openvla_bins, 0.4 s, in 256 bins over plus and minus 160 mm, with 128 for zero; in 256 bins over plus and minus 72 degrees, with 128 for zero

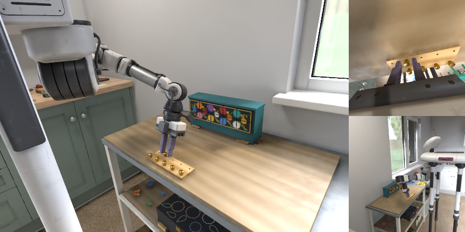R -30 132 728, -17 98 13, 70 21 -69, 28. Base. Camera 427, -8 -93 -36

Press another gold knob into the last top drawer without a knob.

128 128 128 128 128 128 0 128 128 128
